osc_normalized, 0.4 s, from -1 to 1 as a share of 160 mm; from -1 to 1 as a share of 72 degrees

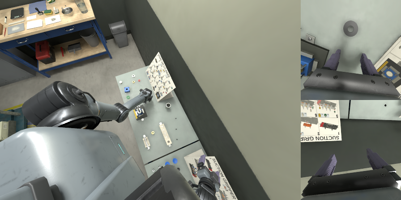R 363 -300 394, 71 0 -71, 0 100 0, 94. L 377 336 28, 0 0 -100, 100 0 0, 62. Base. Head 53 71. Camera 191 42 1063, 19 26 -95, 80 -60 0

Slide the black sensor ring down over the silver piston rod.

[0.000, 0.000, 0.000, 0.000, 0.000, 0.000, -1.00, -0.038, 0.202, 0.155, 0.002, 0.002, 0.093, -0.32, 0.000, 0.000, 0.000, 0.000, 0.000]
